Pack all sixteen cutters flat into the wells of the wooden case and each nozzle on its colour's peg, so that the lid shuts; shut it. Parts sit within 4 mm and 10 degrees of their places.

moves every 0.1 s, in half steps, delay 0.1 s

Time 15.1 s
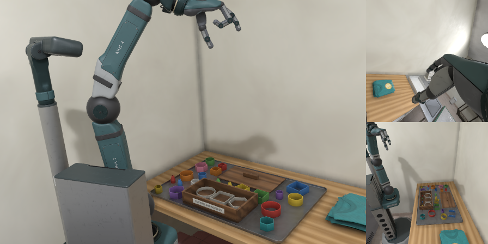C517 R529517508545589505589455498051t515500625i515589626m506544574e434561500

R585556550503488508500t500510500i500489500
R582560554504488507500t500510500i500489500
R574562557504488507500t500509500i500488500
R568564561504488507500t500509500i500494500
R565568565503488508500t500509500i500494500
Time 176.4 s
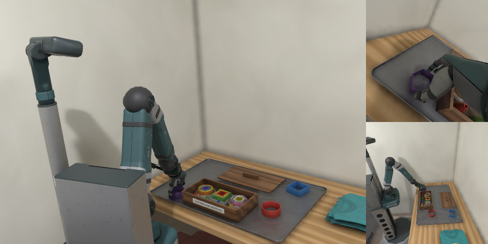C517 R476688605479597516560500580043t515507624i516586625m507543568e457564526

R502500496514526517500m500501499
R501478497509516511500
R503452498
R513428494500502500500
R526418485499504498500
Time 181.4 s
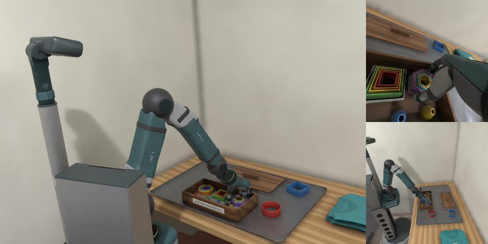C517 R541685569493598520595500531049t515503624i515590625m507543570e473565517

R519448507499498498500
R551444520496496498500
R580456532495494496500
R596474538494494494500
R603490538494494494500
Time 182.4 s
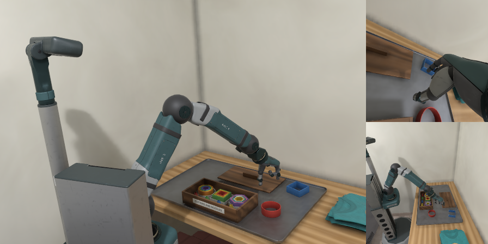C517 R578673583499599511592496540049t515503624i515590625m507543574e490575525

R600522538495492492500
R594526535495492492500
R578528529497494492500
R552528519498496494500
R528522510
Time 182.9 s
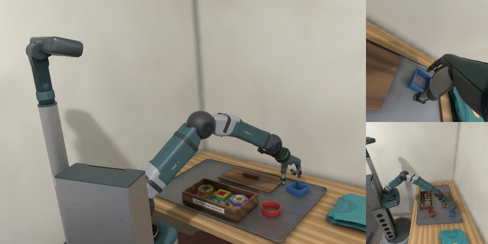C517 R603679592504600505589494546049t515503624i515590625m507543574e507592533

R512512504
R506504501
hold
hold
hold
R500514500t500498500i500502500
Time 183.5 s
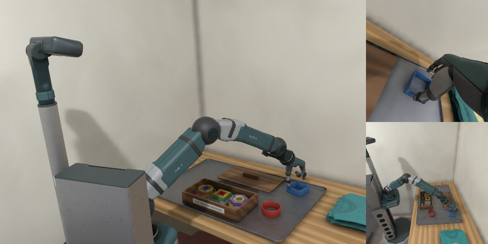C517 R608682594506600505588492547049t515503624i515590625m507543574e510597535

R501526502
R501528502
R500522500
hold
R500504500
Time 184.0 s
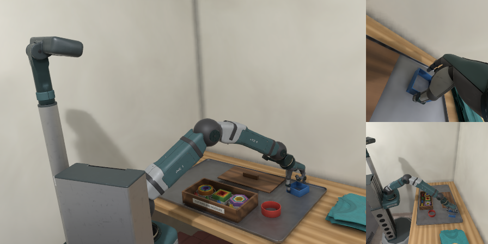C517 R608687594506600505588492547051t515502624i515592625m507543574e511599536

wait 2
Rt500505500i500495500
hold
Rt500505500i500495500
Rt500505500i500495500
Rt500501500i500499500
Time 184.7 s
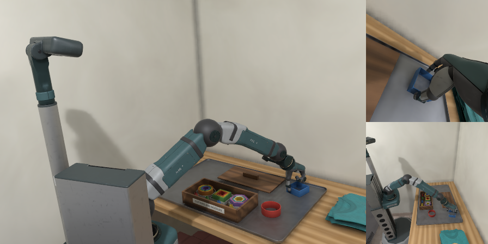C517 R608688594506600505588492547044t515506624i515587625m507543574e511599536

Rt500505500i500495500m500500499
R499496498i500495500m500500497
R487480499t500506500i500494500
R472462497500498500500t500506500i500494500m500500497
R442452495500496500500m500500497
R418454491500494500500m500500497
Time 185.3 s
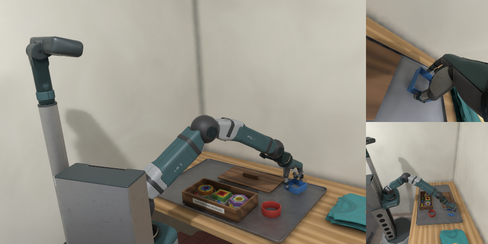C517 R604682593506600505588492548043t515507624i515587625m507543570e509595535

R400462488500494500500m500500497
R393468488499492503500
R390474487499492503500
R389478490499492503500
R388482489501490502500
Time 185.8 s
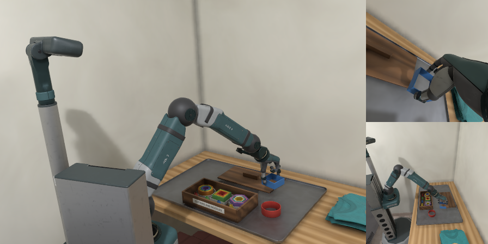C517 R577673590506600506584492553043t515507624i515586625m507543567e492577528

R386486490498490501500
R386488490499488503500
R386490490499488503500
R385494491499486503500
R388498491501486502500
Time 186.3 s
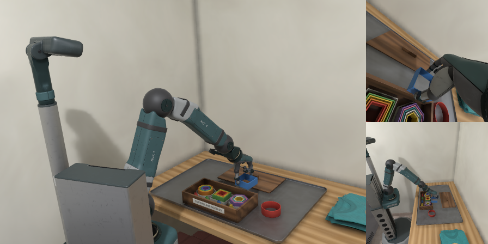C517 R548670587505600507579492561043t515507624i515586625m507543567e473566520

R390506492501486502500
R402512492499486503500
R433520495498490501500
R465526501498494501500
R486522504
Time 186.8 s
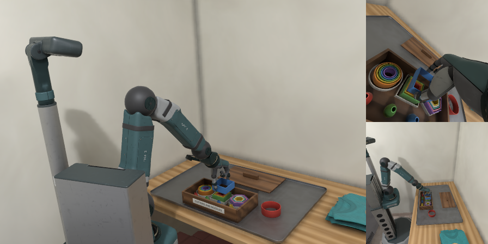C517 R525673585504600508572492569043t515507624i515586625m507543567e460562512

R494512502
R496504500
R498502501
R499502503500500500500
R500500500
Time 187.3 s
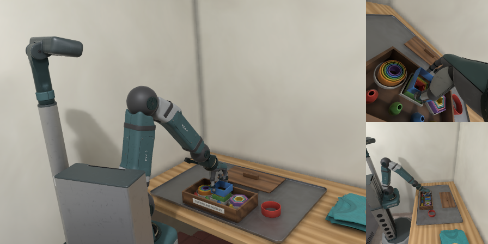C517 R524675585503600507571492570043t515507624i515586625m507543567e461562514

hold
hold
R501502497501502502500
R501508494500504504500
R502514496
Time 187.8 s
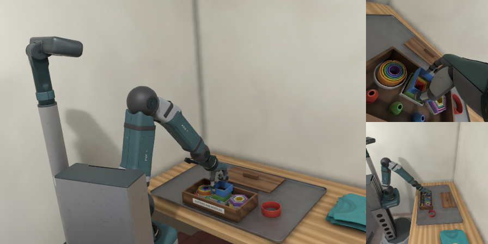C517 R524676585503600508572493569043t515507624i515586625m507543567e461562514

R502518499501502502500
R501516502
R500510504
R500508504
R501508502
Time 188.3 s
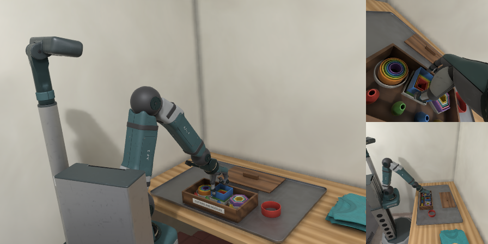C517 R524679585502600508573493568043t515507624i515586625m507543567e464563516

R499508498
R498510497
R498512497503500498500
R498512497504500495500
R498510497
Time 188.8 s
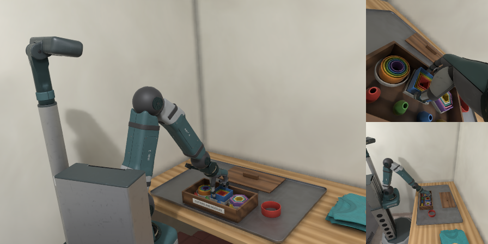C517 R524682585503600509573492568043t515507624i515586625m507543567e465563518

R499508498503500498500
R499508498
R499506498
hold
R500502500t498506500i501494500m500501499
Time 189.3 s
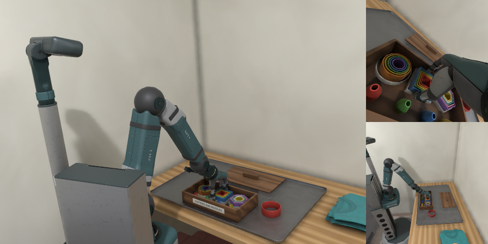C517 R523684584505599511573489567043t515507624i515587625m507543567e466564519

hold
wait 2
Rt500503500i501497500
R497498499t500499500i499500500
Rt500498500i500502500
R499494498t500496500i500503500
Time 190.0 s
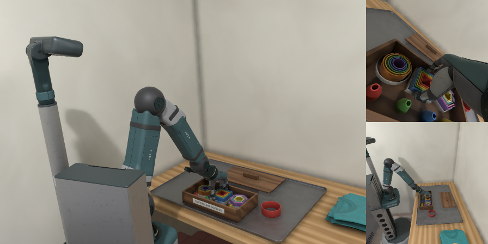C517 R523684584504599511573489567045t515507624i515588625m507544566e466564519

R503478498499500498500t500497500
R510460494t500498500
R533452481492500495500m500499503
R558456468486498493500m500499505
R578472459482498490500m500500506
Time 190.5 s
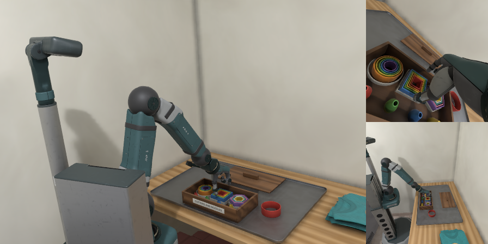C517 R528676581507599507573490568048t515504624i515590625m507544568e463562514

R587488451482498490500m500500505
R591500449481498489500
R592504448481496489500
R591512446481494489500m500500501
R590518447481494489500
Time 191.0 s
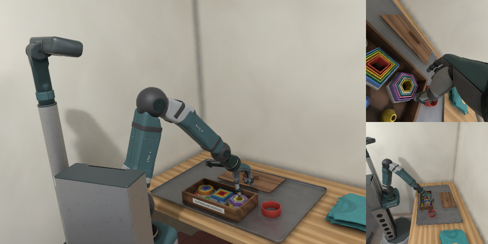C517 R551674568516598491570496571048t515504624i515590625m507543573e469564514

R582526450484494489500
R572528456485494488500
R552528467489494490500i500499500
R531524478
R514516489496498498500
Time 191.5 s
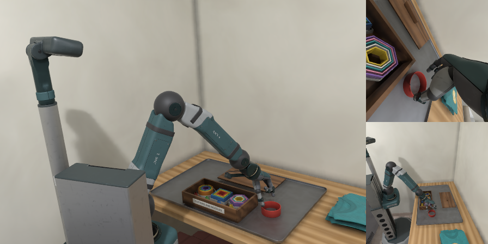C517 R569681558525595479566500575048t515504624i515590625m507544574e482568517

R508508495
hold
hold
R499500498
hold
hold
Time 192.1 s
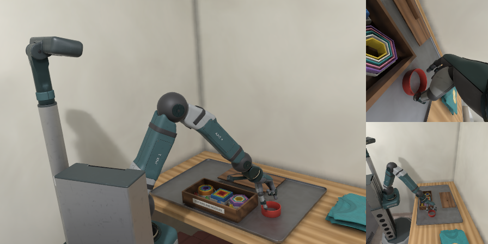C517 R570683556525594478565500576048t515504624i515590625m507544574e484569517

hold
R500502500t501493500i500507500
R500506500
R500514500
R500520500t500498500
R500520500
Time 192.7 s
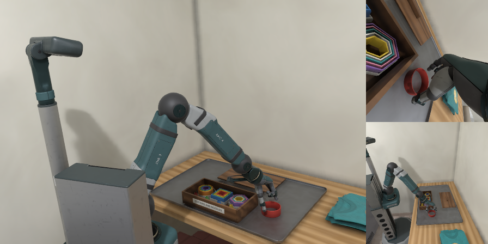C517 R570685556525594478565500576058t515497624i515596625m507544574e485570518

R500518500
R500512500
R500504500
hold
hold
Rt500506500i500493500
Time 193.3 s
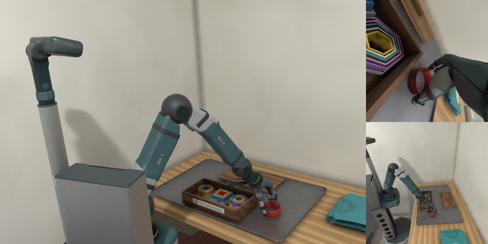C517 R570688556525594478565500576058t515497624i515596625m507544574e487571519

hold
Ri500494500
Rt500505500i500493500
Ri500495501
Rt500506501i500493501m500500497
R500486500i500494501
R500462500t500507500i500493500m500500497
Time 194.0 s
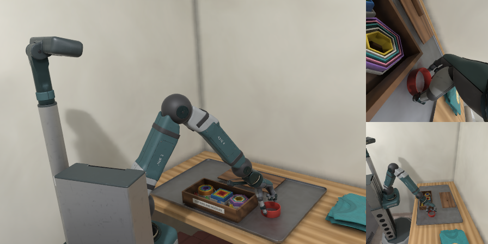C517 R570688556525594478565500576050t515502624i515590625m507544574e487571519

R493436504t500507500m500500497
R481418512500496500500
R460420526500492500500m500500497
R434440542500484500500
R414462555500480500500m500500497
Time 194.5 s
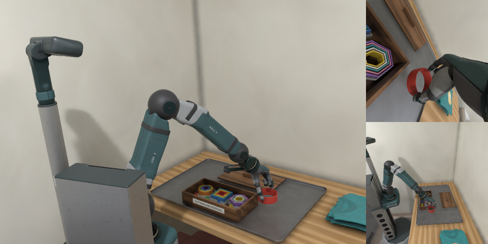C517 R566671559526594479563500578050t515502624i515589625m507544569e475565514

R407474562500478500500
R405484563501476502500
R404492566499474503500
R403498567499474503500
R401502568501472502500
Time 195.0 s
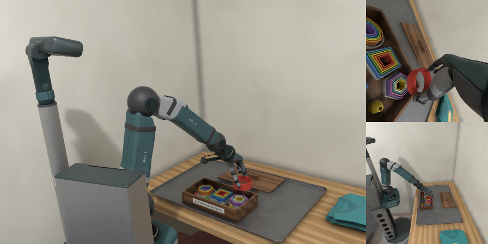C517 R543665574530594484546500589049t515502624i515589625m507544566e462562511

R400508566500472500500
R400514566501472502500
R404524566501474502500
R410534563501474502500
R427538549501480502500
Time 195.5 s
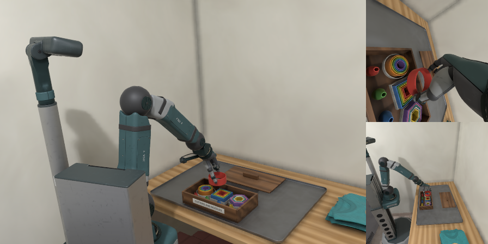C517 R519667591533594492522500597049t515502624i515589625m507544566e457561511

R453538530501488502500
R475532516500494500500
R487518509500496500500
R492508505
hold
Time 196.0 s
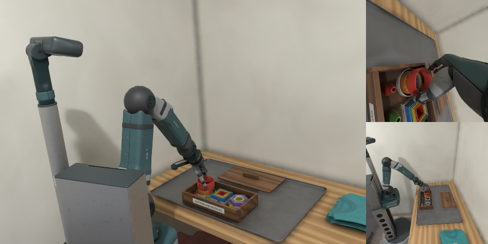C517 R508675598533594496512500599049t515502624i515589625m507544566e459562517

hold
hold
R500504500
R500510500
R500516500
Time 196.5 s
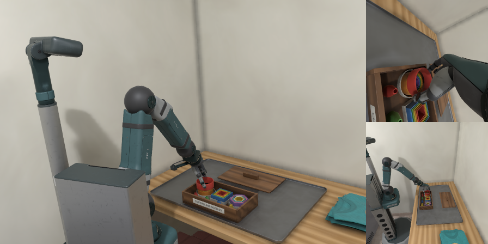C517 R508676599533594496511500599049t515502624i515589625m507544566e459562518

R500520500
R500524500
R500528500
R500526500
R500522500
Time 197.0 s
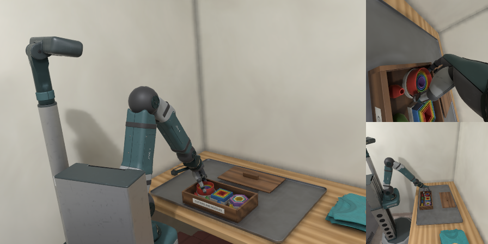C517 R508682598533594496511500599049t515502624i515589625m507544566e461564522

R500514500
R500508500
hold
hold
R500502500
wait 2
Rt500505500i501495500
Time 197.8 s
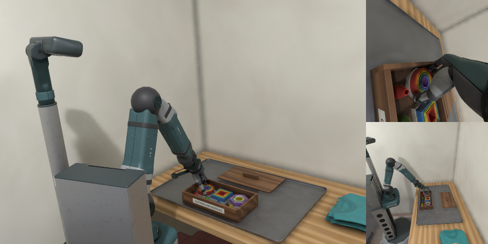C517 R508685599533594496511500599049t515502624i515589625m507544566e463565525

R501502497t500502500i500498500
Rt500499500i500501500
R500498500t500497500i500503500
R500484500t500495500i500504500
R500468500i500504500
R503452501t500499500i500503500m500500503
